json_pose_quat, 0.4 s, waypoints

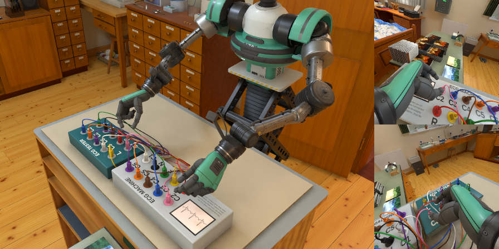R 678 -90 963, 54 47 -69, 66 -75 0, 14, tips 15 27 125, 16 67 125, 6 44 74, -10 40 66, -21 39 60. L 761 253 969, 39 -62 -68, -85 -53 -1, 13, tips 15 -27 125, 15 -67 125, 6 -43 74, -10 -40 66, -21 -39 59. Camera 1235 738 1613, -60 -58 -55, -70 71 2
{"right": {"position": [0.678, -0.090, 0.963], "rotation": [0.138, -0.862, -0.322, -0.366], "gripper": 0.014, "thumb": [0.015, 0.027, 0.125], "index": [0.016, 0.067, 0.125], "middle": [0.006, 0.044, 0.074], "ring": [-0.010, 0.040, 0.066], "little": [-0.021, 0.039, 0.060]}, "left": {"position": [0.761, 0.253, 0.969], "rotation": [0.191, 0.802, -0.446, 0.350], "gripper": 0.013, "thumb": [0.015, -0.027, 0.125], "index": [0.015, -0.067, 0.125], "middle": [0.006, -0.043, 0.074], "ring": [-0.010, -0.040, 0.066], "little": [-0.021, -0.039, 0.059]}}

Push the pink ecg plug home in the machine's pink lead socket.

{"right": {"position": [0.641, -0.150, 1.016], "rotation": [0.138, -0.862, -0.323, -0.365], "gripper": 0.031, "thumb": [0.015, 0.015, 0.124], "index": [0.014, 0.078, 0.125]}, "left": {"position": [0.712, 0.262, 1.021], "rotation": [0.188, 0.809, -0.430, 0.354], "gripper": 0.032, "thumb": [0.015, -0.015, 0.124], "index": [0.015, -0.079, 0.125]}}
